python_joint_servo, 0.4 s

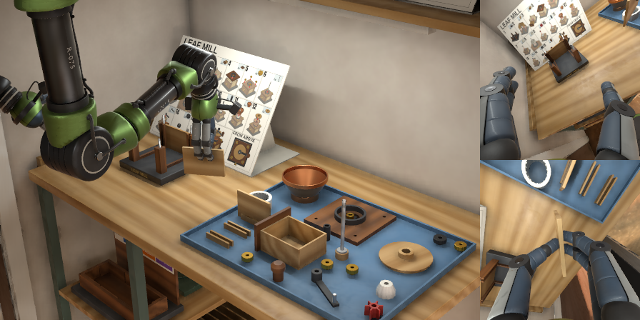R joints -8 -4 111 12 -74 158, 473 -150 151, -8 -5 -100, -87 -49 9, 0, tips 0 -8 145, 12 9 147, -12 9 147. L joints -12 -53 135 37 -50 24, 306 134 211, 88 -10 -46, -37 -76 -54, 126, tips 0 75 145, 12 -74 147, -12 -74 147. Torso joints 810. Base. Camera -570 -1291 880, 64 63 -44, 69 -72 -3
right.servo_j([-0.136, -0.066, 1.932, 0.217, -1.298, 2.761])
right.gripper.move(0.000)
right.move_thumb(0.000, -0.008, 0.145)
right.move_index(0.012, 0.009, 0.147)
right.move_middle(-0.012, 0.009, 0.147)
left.servo_j([-0.203, -0.929, 2.358, 0.644, -0.877, 0.420])
left.gripper.move(0.126)
left.move_thumb(0.000, 0.075, 0.145)
left.move_index(0.012, -0.074, 0.147)
left.move_middle(-0.012, -0.074, 0.147)
torso.move(0.810)
base.move(0.000, 0.000, 0.000)

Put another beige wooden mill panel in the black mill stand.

right.servo_j([-0.404, 0.185, 1.716, 0.330, -1.392, 2.575])
right.move_thumb(0.000, 0.018, 0.129)
right.move_index(0.012, -0.015, 0.134)
right.move_middle(-0.012, -0.015, 0.134)
left.servo_j([-0.200, -0.929, 2.358, 0.646, -0.879, 0.417])
